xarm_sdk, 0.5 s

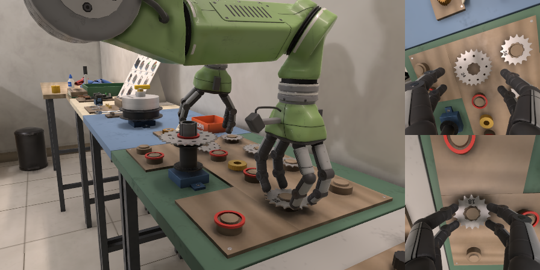R 458 -187 28, 0 0 -100, 1 100 0, 51, tips 19 -33 146, 18 34 146, -18 33 146, -18 -34 147. L 485 150 70, -7 17 -98, 95 -29 -11, 103, tips 19 59 147, 18 -59 147, -18 -59 147, -18 60 147. Base. Camera 104 -527 245, 47 85 -25, 88 -48 1
right.set_servo_cartesian([457.6, -186.5, 28.5, -179.9, -0.1, 179.4])
right.set_gripper_position(347)
right.move_thumb(18.9, -33.2, 146.3)
right.move_index(18.4, 34.2, 146.2)
right.move_middle(-18.4, 32.7, 146.5)
right.move_ring(-18.4, -34.5, 146.6)
left.set_servo_cartesian([485.3, 149.8, 70.1, -173.3, -8.0, 72.1])
left.set_gripper_position(692)
left.move_thumb(18.7, 59.4, 146.5)
left.move_index(18.4, -59.2, 146.7)
left.move_middle(-18.4, -59.2, 146.9)
left.move_ring(-18.4, 59.6, 147.0)
base.move(0.0, 0.0, 0.0)

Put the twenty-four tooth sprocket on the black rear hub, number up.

right.set_servo_cartesian([457.5, -186.2, 28.6, -179.9, -0.1, 179.4])
right.set_gripper_position(248)
right.move_thumb(18.8, -21.3, 143.4)
right.move_index(18.4, 16.2, 142.2)
right.move_middle(-18.4, 15.8, 142.4)
right.move_ring(-18.4, -16.6, 142.6)
left.set_servo_cartesian([493.1, 154.4, 57.6, -173.4, -11.8, 93.5])
left.set_gripper_position(698)
left.move_thumb(18.6, 60.1, 146.4)
left.move_index(18.4, -59.6, 146.6)
left.move_middle(-18.4, -59.6, 146.8)
left.move_ring(-18.4, 60.0, 146.9)
base.move(0.1, -0.1, 0.0)
